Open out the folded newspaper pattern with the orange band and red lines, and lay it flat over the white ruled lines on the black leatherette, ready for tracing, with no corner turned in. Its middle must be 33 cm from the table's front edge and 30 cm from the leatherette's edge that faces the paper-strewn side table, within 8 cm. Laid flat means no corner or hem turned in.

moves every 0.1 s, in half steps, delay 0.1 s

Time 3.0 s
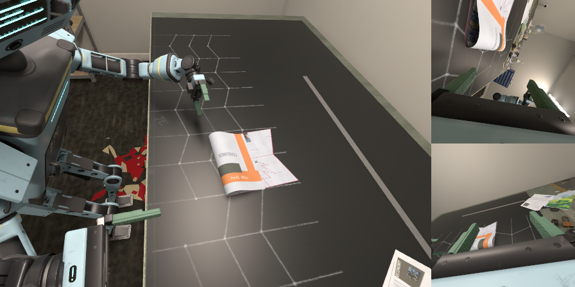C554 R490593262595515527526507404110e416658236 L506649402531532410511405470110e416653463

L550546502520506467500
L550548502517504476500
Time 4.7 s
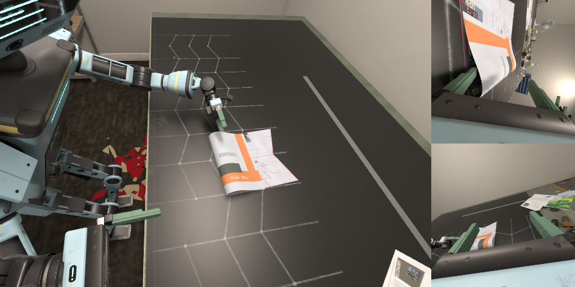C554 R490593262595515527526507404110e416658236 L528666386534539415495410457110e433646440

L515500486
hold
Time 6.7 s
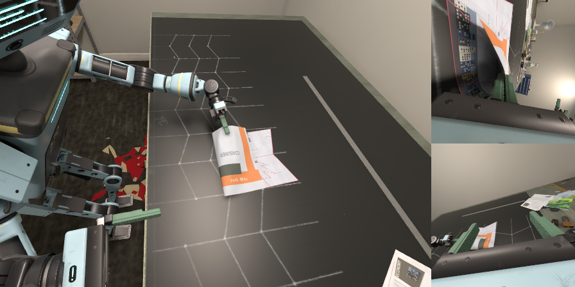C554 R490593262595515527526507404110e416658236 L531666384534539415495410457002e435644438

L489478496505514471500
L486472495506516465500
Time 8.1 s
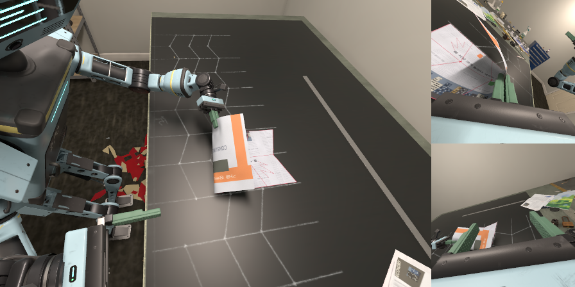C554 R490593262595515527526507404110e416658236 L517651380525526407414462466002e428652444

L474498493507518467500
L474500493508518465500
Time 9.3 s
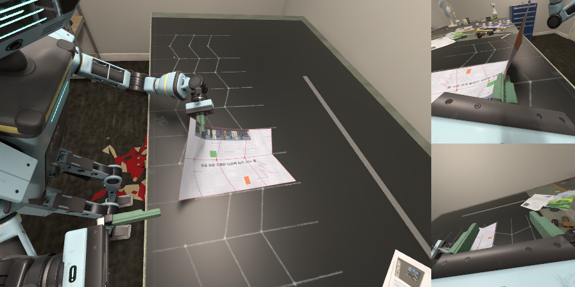C554 R490593262595515527526507404110e416658236 L501657376509533406407537504002e423657445

R502504506498500501500 L476524496512520467500e493502511
R513526533496498511500 L476524496511520469500
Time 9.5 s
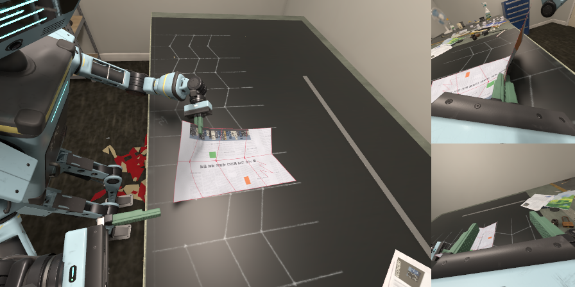C554 R490593262595515527526507404110e416658236 L498660376506537407413548513002e422658446

R524550563492498519500 L478526494511520469500
R529562579492498522500 L479528496511520469500
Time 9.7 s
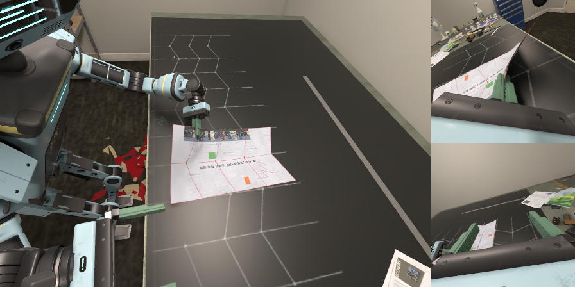C554 R492598269594522527527506404110e417656235 L496663375504540408421557521002e421658447

R529564582490496523500e523484500 L479524496511518469523
R530562581491496525500e534480504 L485516497507512477500
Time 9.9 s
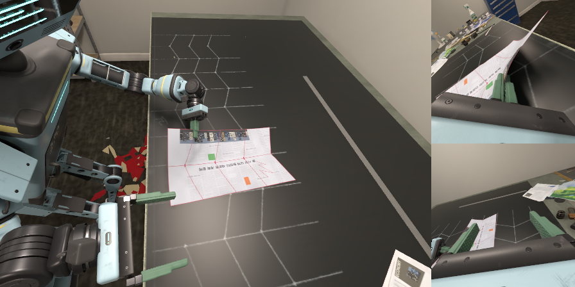C554 R496605278591531528527505404110e419655235 L494666375503543410430565529011e420659447

R529562579491496525500e543480509 L492508499505508486540
R529562579490498523500e548484519 L498506501503504495531
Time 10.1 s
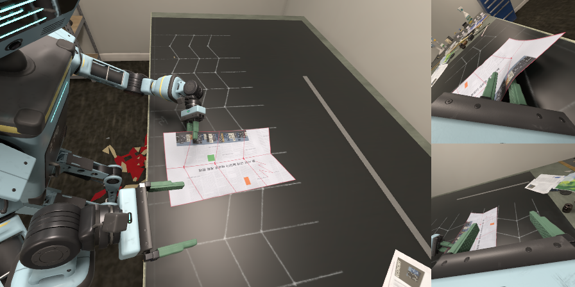C554 R499612286587540528528505404110e423652236 L493666375502544410435569532039e420660447

R527562580490496523500e553488532 L497502502502502496540
R526560579490496523500e556494542 L488496517500500497527
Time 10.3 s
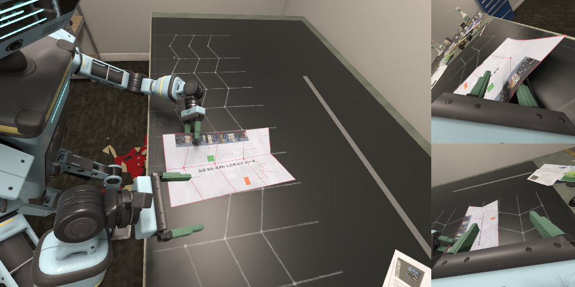C554 R502620297582550527529503404110e429651239 L492667375502545411436570533075e420659448

R526562579491496525500 L479496534
R527560580492496522500 L475492543
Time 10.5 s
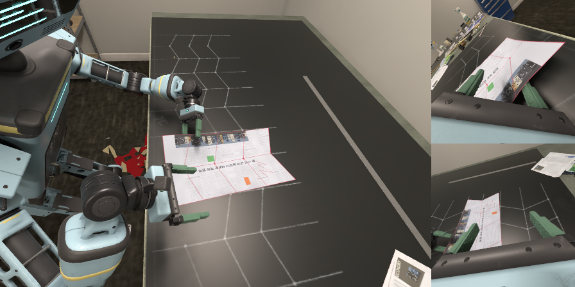C554 R505625303578556526530502405110e435651244 L490666378503545411436570533080e417660451

R529560579492496522500 L475488543
R528560577492498522500e545494554 L475482540
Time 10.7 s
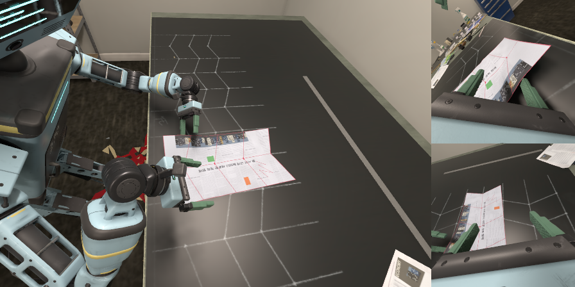C554 R508632312573563525531502405110e440651251 L487665383503545411436570533080e415661454

R526558576493498521500e541486546 L476476541
R525556574494498518500e538482542 L475470543
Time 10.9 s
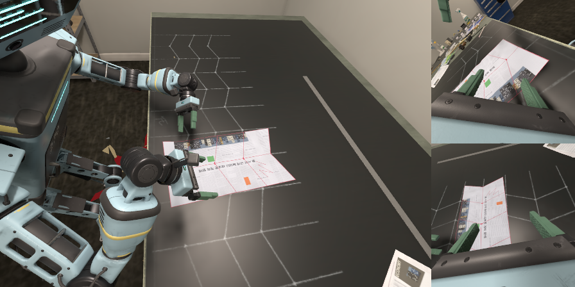C554 R511640322567571523532501405110e445650256 L484662388503545411436570533080e412660458

R524554573494496518500e536482543 L476468541
R524552570494496518500e532490554 L485476527
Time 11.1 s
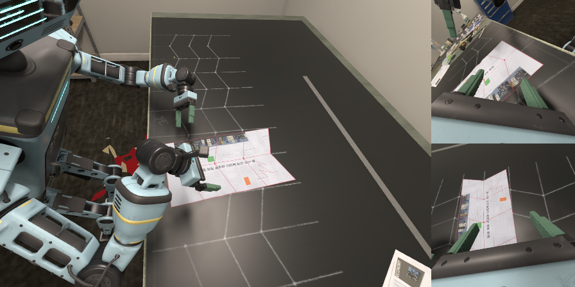C554 R513644328563574522533501405110e449648261 L482659392503545411436570533080e410659461

R524552570494498515500e527500560
R523550568495498514500
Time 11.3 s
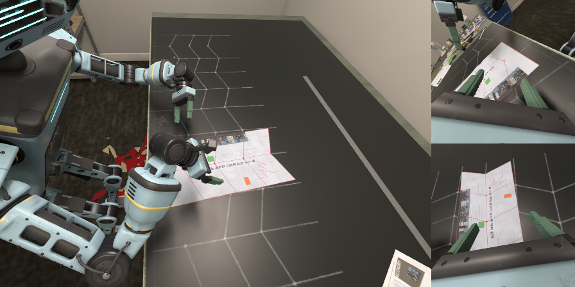C554 R516650336558579521533500406110e452648267 L481658393503545411436570533080e410659462

R520544561495498514500e521494552
R513526536e514490527
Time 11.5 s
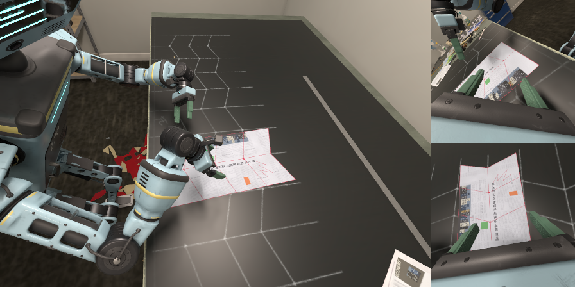C554 R518655344553583519534500406110e454647274 L482658393503545411436569533080e410659462

R504510512
L499500498
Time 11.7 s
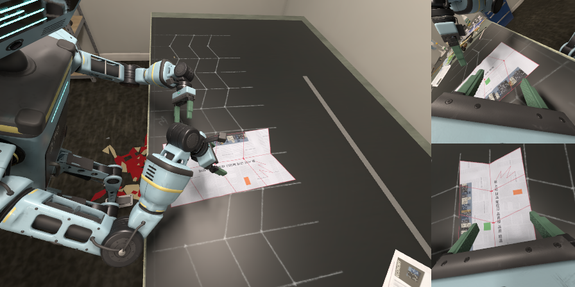C554 R519656345553583519534500406110e455647275 L482658393503545411436569533080e410659462

hold
R501502502
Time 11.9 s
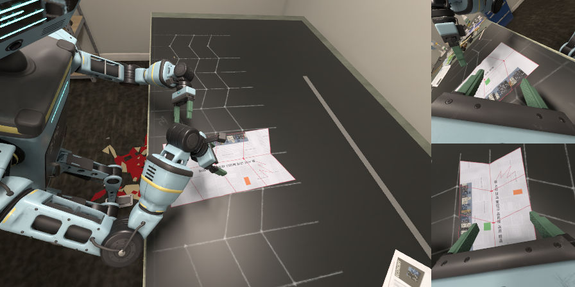C554 R518656344553582520534500406110e455647274 L481658393503545411436569533080e410659462

R505520513500500503500
R510538525498500504500
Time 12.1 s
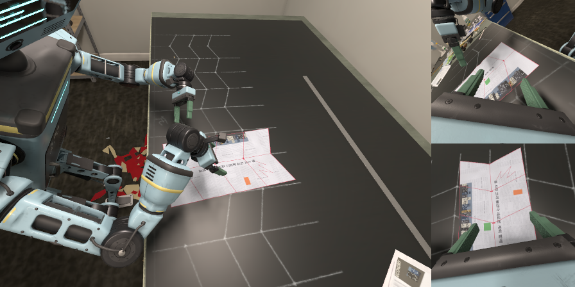C554 R519657346552583519534500406110e455647275 L481658393503545411436569533080e410659462

R512548531498500504500
R512548531498498504500
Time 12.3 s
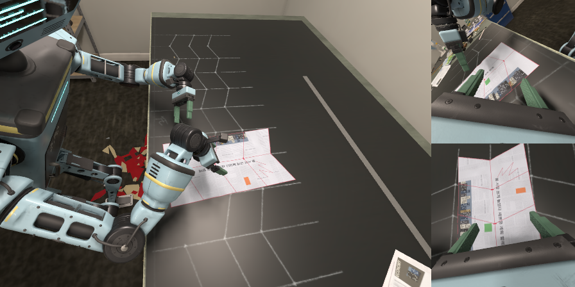C554 R520663349551584519534500406110e455648278 L481658393503545411436569533080e410659462

R513548530498498504500
R513548530499500506500
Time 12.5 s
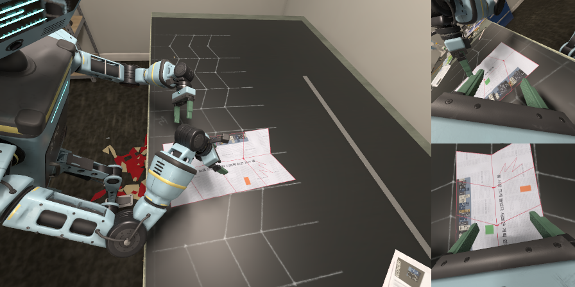C554 R522668352549585518535500406110e455649282 L481658393503545411436569533080e410659462

R512548531498500507500
R511548530
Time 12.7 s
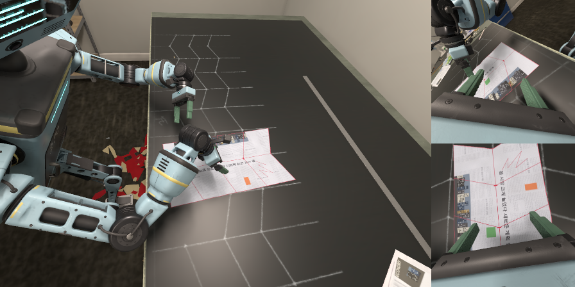C554 R523673356547586518535500406110e455650285 L481658393503545411436569533080e410659462

R510548525498500504500
R506548518
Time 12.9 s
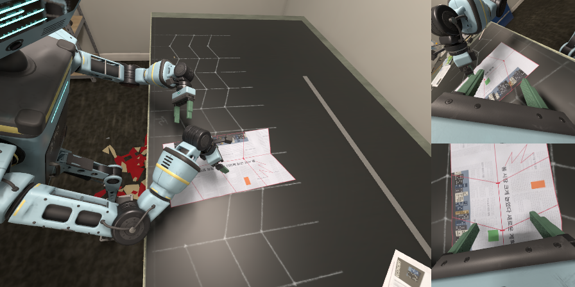C554 R524678358546587517535500406110e455650288 L481658393503545411436569533080e410659462

R505540509
R501532502
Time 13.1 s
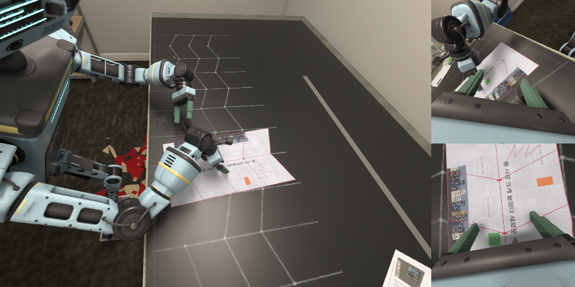C554 R524683360545588517535500406110e454652290 L481658393503545411436569533080e410659462

R500516500
hold
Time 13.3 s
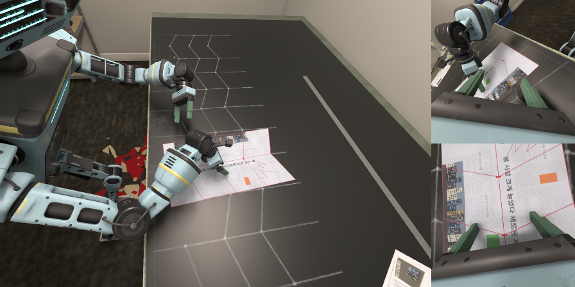C554 R525685360546587517535500406110e454652290 L481658393503545411436569533080e410659462

hold
R500508500
R500512500
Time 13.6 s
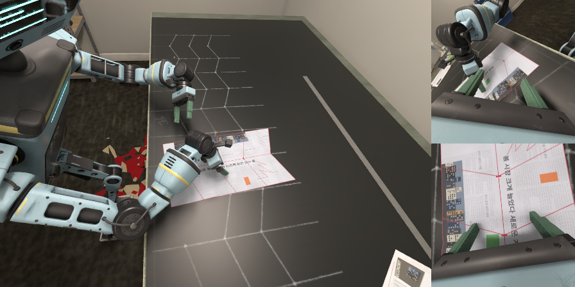C554 R525685360546587517535500406110e454652290 L481658393503545411436569533080e410659462

R498514501
hold
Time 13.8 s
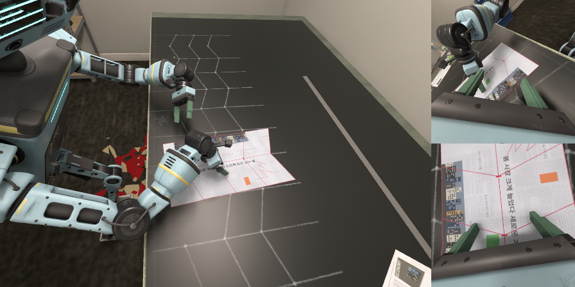C554 R525685360546587517535500406110e454652290 L481658393503545411436570533080e410659462

hold
R504514482
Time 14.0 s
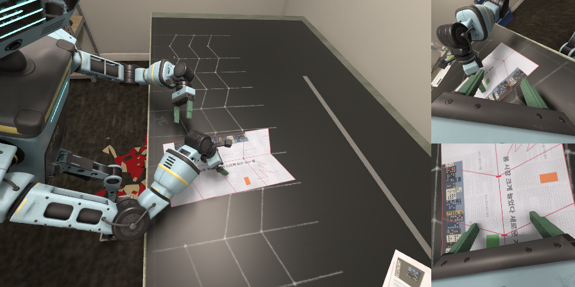C554 R525685360547587517535500406110e454652289 L481658393503545411436570533080e410659462

R507514464498500501500
R511514443498502501500
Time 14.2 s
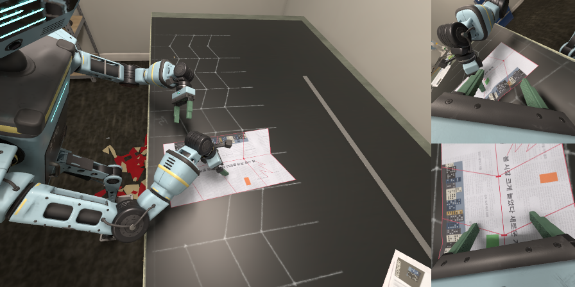C554 R525685357547587517535499406110e453653287 L481658393503545411436570533080e410659462

R514514430
R517514418498504501500
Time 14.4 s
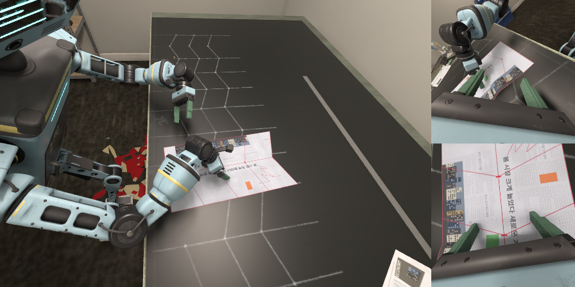C554 R526685351547587517535500406110e453653282 L481658393503545411436570533080e410659462

R518514407500504500500
R521514397500504500500
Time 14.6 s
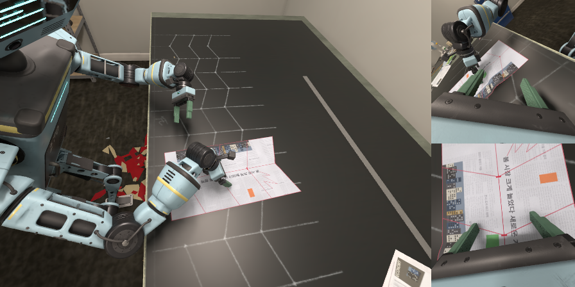C554 R528685342548586517534500406110e451653276 L481658393503545411436570533080e410659462

R521514394498504501500
R520512396498504501500
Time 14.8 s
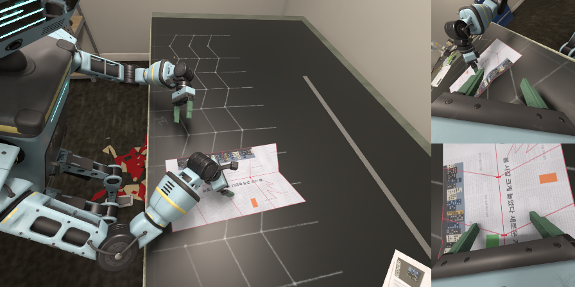C554 R531685332549586517533500406110e450652269 L481658393503545411436570533080e410659462

R520512396500504500500
R521512394500504500500
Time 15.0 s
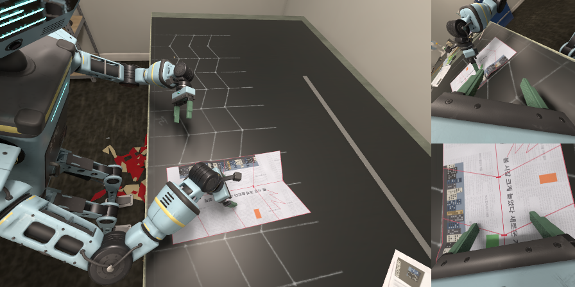C554 R533685322549585517532500405110e448651263 L481658393503545411436570533080e410659462

R520512396498504501500
R521512397500504500500
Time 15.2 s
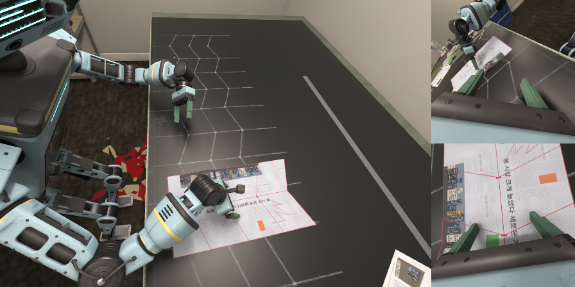C554 R535685311550585516531500405110e446650257 L481658393503545411436570533080e410659462

R521512400500504500500
R516510411498504501500
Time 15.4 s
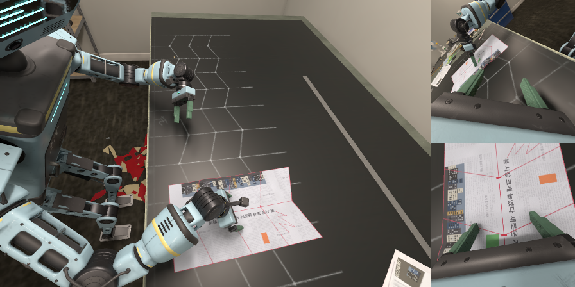C554 R537685302551585516530500405110e444648253 L481658393503545411436570533080e410659462

R514510423498504501500
R512510440500504500500
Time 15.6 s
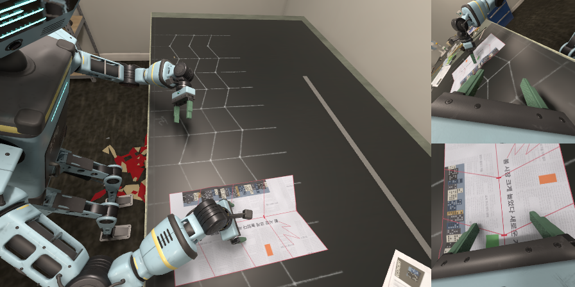C554 R539685294551585515529500404110e443647250 L481658393503545411436570533080e410659462

R509510450
R504510469
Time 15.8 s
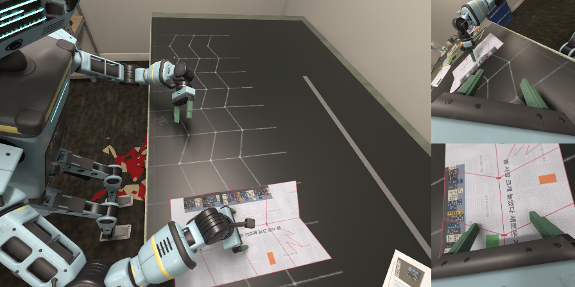C554 R540686289552584515528500404110e442646248 L481658393503545411436570533080e410659462

R502510486
hold
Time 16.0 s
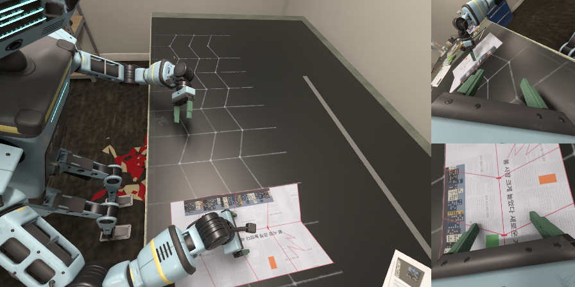C554 R540686288552584515528500404110e442646247 L481658393503545411436570533080e410659462

hold
R499484493
R497456492
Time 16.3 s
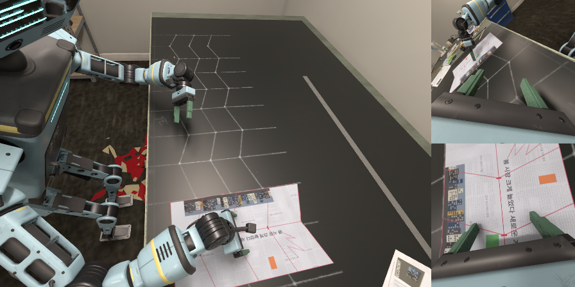C554 R540685288551585515528500404110e442646247 L481658393503545411436570533080e410659462

R488436494
R473442495
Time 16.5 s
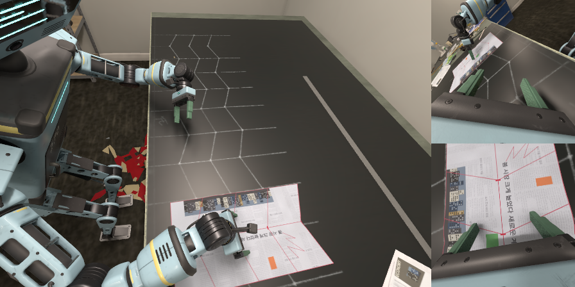C554 R539680287551585514528500404110e442643245 L482658393503545411436569533080e410659462

R460450491500500497500
R449458487
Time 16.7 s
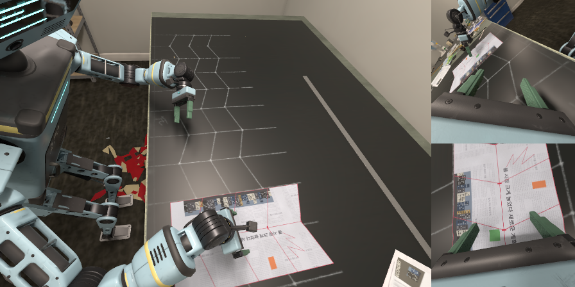C554 R536673286552584514528499404110e440642242 L481658393503545411436570533080e410659462

R441462483e461490457
R439460484502500499500
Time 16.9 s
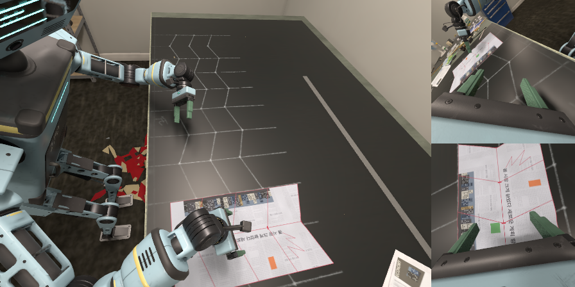C554 R530669285553584514528499404110e436640237 L481658393503545411436569533080e410659462

R436460484
R435458482502500499500
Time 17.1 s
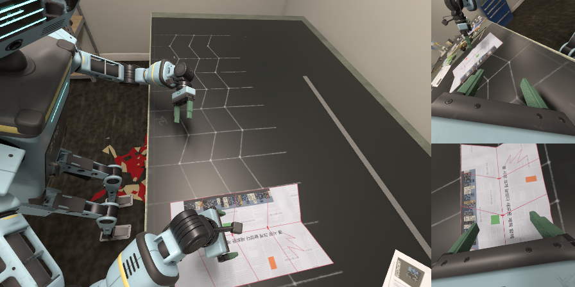C554 R523665283553583515527499404110e431638232 L481658393503545411436570533080e410659462

R431456480500500497500
R428454480500500497500
